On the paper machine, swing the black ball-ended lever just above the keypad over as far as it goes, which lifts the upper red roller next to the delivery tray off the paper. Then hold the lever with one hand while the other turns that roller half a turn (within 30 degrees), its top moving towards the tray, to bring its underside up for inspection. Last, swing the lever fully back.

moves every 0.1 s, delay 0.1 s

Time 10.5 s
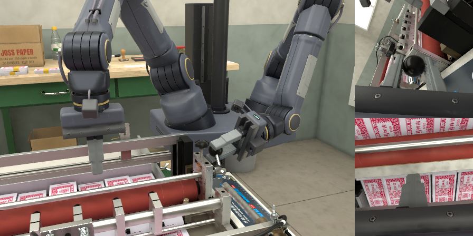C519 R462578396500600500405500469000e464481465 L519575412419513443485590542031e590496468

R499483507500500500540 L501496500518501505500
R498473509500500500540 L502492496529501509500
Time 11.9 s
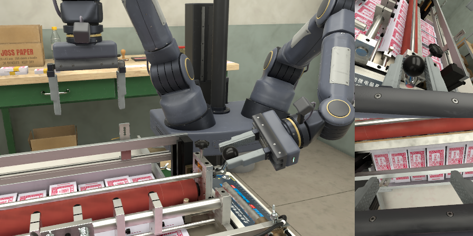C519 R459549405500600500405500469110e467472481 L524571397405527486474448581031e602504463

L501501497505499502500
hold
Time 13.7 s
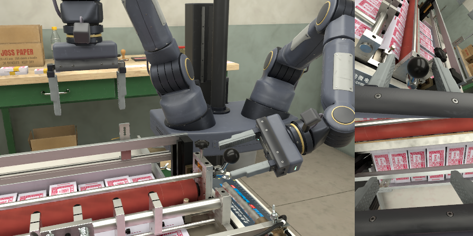C519 R459549404500600500405500469110e467473481 L524571395404526488475442577056e601507461

L516494504499500500500
L529491506498500500520
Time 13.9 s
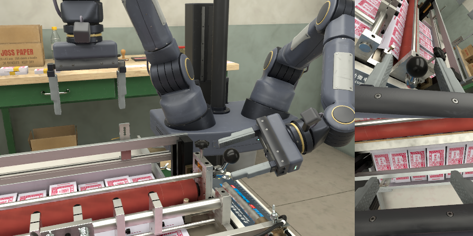C519 R459549404500600500405500469110e467472481 L525571396404526488475442577070e602507461

L540488509497500499500
R500499501 L546486510496500499514
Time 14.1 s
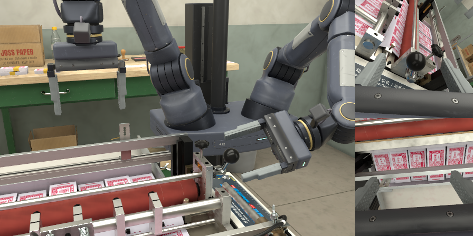C519 R459549404500600500405500469110e467472481 L530569397404526487474443578090e605505463

L547485510496500499500
L542487508497500499506
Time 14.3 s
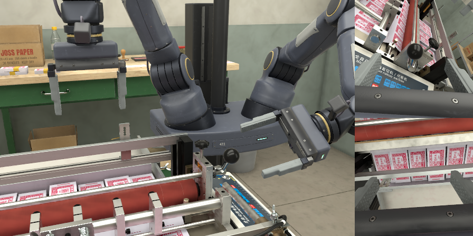C519 R459549404500600500405500469110e467472481 L539567398404526486474445579104e610502466

L531490507
L519494505499501500500
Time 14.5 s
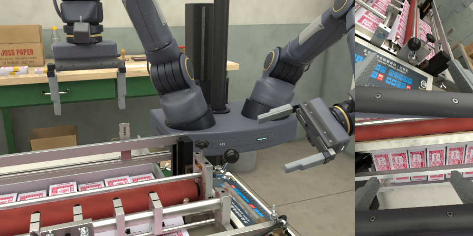C519 R459549404500600500405500469110e467473481 L549564400405527485473447580110e615499469

L508497502
hold
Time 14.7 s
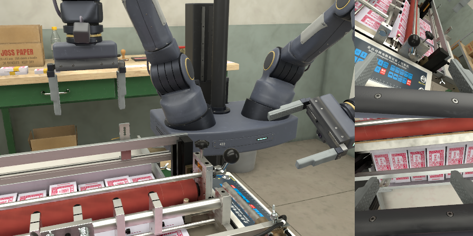C519 R459549404500600500405500469110e467473481 L553563401405527486473448581110e617498471

hold
hold
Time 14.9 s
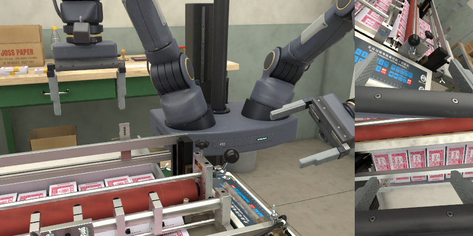C519 R459549404500600500405500469110e467473481 L554562401405526486473448581110e617498470

R501499502
hold
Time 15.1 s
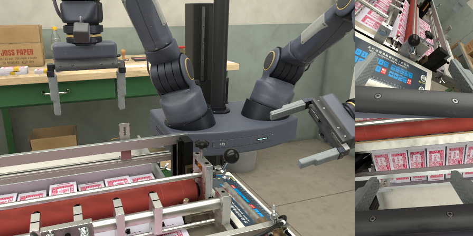C519 R459549404500600500405500469110e467473481 L554562401405526486474448581110e617498470

hold
hold
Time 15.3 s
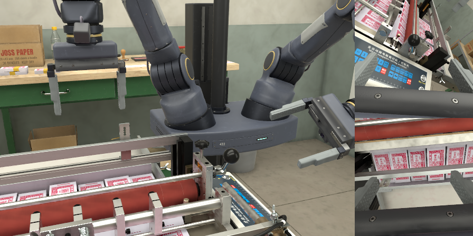C519 R459549404500600500405500469110e467473481 L554562401405526486474448581110e617498470

hold
hold
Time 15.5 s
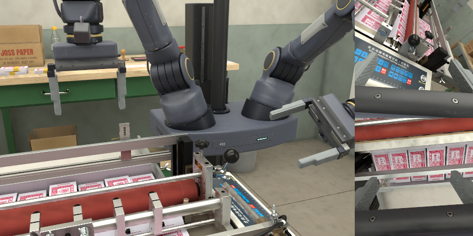C519 R459549404500600500405500469110e467473481 L554562401405526486474448581110e617498470

hold
hold
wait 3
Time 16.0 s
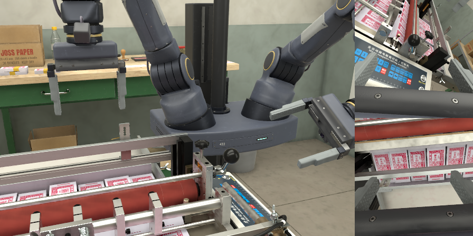C519 R459549404500600500405500469110e467473481 L554562401405526486474448581110e617498470

hold
hold
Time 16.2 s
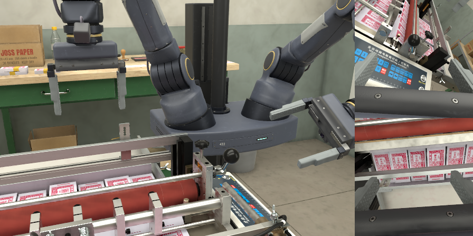C519 R459549404500600500405500469110e467473481 L554562401405526486474448581110e617498470

hold
hold
hold
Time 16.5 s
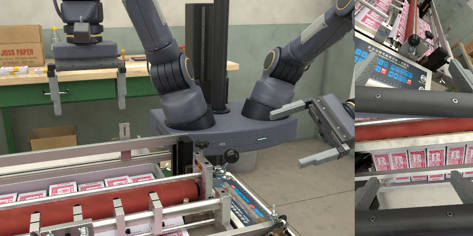C519 R459549404500600500405500469110e467473481 L554562401405526486474448581110e617498470

hold
hold
hold
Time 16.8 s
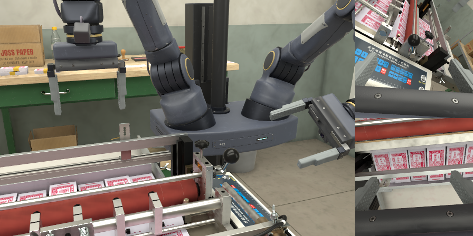C519 R459549404500600500405500469110e467473481 L554562401405526486474448581110e617498470

hold
hold
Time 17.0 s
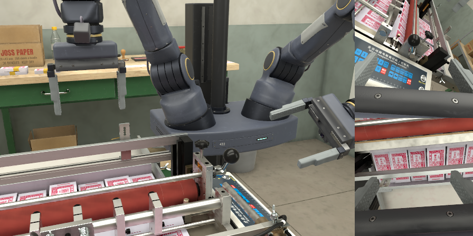C519 R459549404500600500405500469110e467473481 L554562401405526486474448581110e617498470

hold
hold
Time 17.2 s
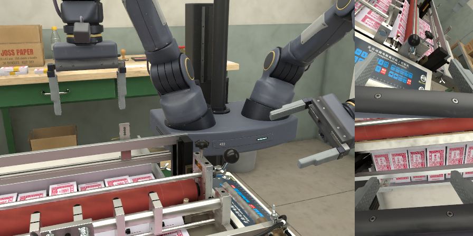C519 R459549404500600500405500469110e467473481 L554562401405526486474448581110e617498470

done
